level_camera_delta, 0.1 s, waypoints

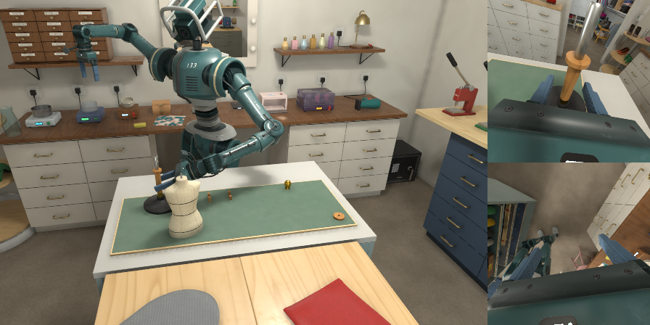R -755 383 1677, 0 100 0, -77 0 64, 110. L -307 629 1062, -93 34 -12, -12 0 99, 56. Base. Camera 730, 0 45 89, 100 0 0

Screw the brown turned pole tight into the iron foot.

R500501500 L500495500500500499496 B499501500
